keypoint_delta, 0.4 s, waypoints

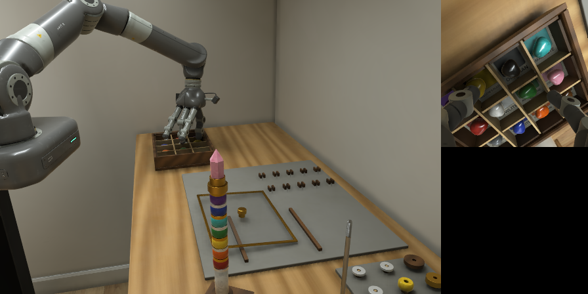R -122 417 1258, -8 98 -19, -39 -20 -90, 101, tips 0 -64 176, 30 123 159, 0 60 178, -30 125 156. Base. Camera 486, -1 35 94, 100 3 0

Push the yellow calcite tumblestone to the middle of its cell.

R496502490497499494501499502t500501500i500502498m500500500r500501500 B500500500
